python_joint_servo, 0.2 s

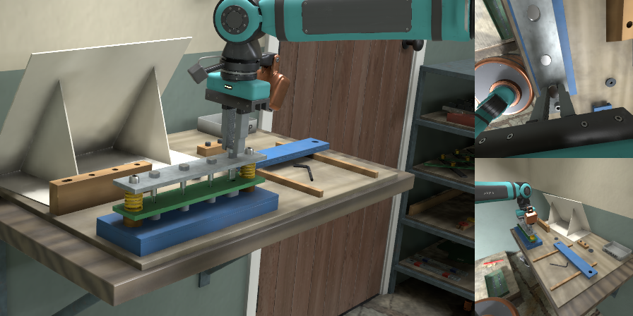R joints -48 -7 105 0 82 114, 409 390 136, 0 0 -100, 91 41 0, 17. Base. Camera -734 896 493, 87 -39 -29, -39 -92 7
arm.servo_j([-0.840, -0.127, 1.824, 0.002, 1.438, 1.988])
arm.gripper.move(0.017)
base.move(0.000, 0.000, 0.000)

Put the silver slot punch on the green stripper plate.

arm.servo_j([-0.842, -0.127, 1.842, 0.001, 1.420, 1.989])
arm.gripper.move(0.000)
